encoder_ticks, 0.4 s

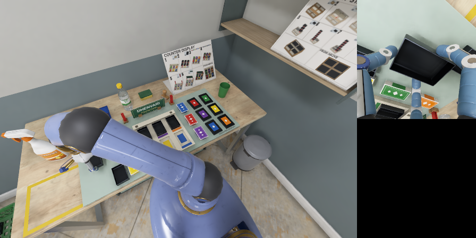R joints -51 47 -9 88 10 45 36, 431 375 73, 1 1 -100, 100 4 1, 72, tips 0 -43 147, 39 22 147, -38 21 147. Torso joints 544. Base. Camera 5 117 779, 52 -28 -81, -47 -88 0
1462,2586,1944,3051,2157,2557,2462,72,0,-43,147,39,22,147,-38,21,147,544,0,0,2048

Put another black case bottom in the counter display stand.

1511,2477,1940,3274,2147,2461,2402,57,0,-40,146,35,20,147,-33,19,146,544,0,0,2048
